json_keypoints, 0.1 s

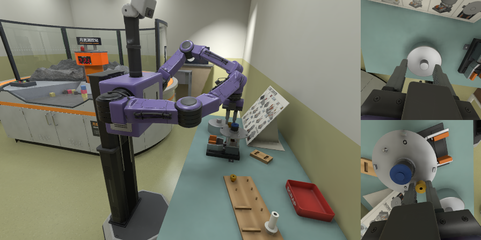R 525 67 154, 0 0 -100, -99 14 0, 23. L 520 282 181, 0 0 -100, -1 -100 0, 56. Base. Camera 466 -782 507, -22 89 -40, 97 24 2
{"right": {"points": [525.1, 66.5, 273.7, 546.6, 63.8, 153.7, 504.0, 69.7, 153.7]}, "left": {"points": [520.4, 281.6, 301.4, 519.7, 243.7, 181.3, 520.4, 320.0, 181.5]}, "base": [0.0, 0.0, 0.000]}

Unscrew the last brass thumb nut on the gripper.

{"right": {"points": [525.3, 65.3, 273.5, 553.7, 61.5, 153.5, 497.3, 69.5, 153.5]}, "left": {"points": [520.5, 281.0, 301.5, 519.8, 243.2, 181.4, 520.5, 319.4, 181.6]}}
